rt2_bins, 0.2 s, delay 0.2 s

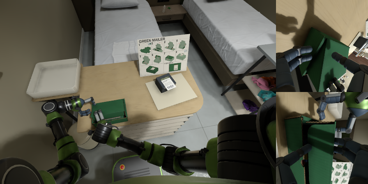R 427 169 110, 85 24 -47, 45 13 88, 48, tips 0 -33 130, 12 32 131, -12 31 131. L 504 225 85, 7 -59 -80, 41 -72 56, 46, tips 0 32 130, 12 -31 130, -12 -31 131. Base. Head -10 58. Camera 100 -10 864, 52 -9 -85, -17 -98 0

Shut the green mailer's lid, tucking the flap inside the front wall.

0 126 128 128 128 128 128 166 128 129 128 128 128 128 128 128 128 124 128 120 129 114 127 162 128 128 128 128 128 128 128 128 128 128 128 128 128 128
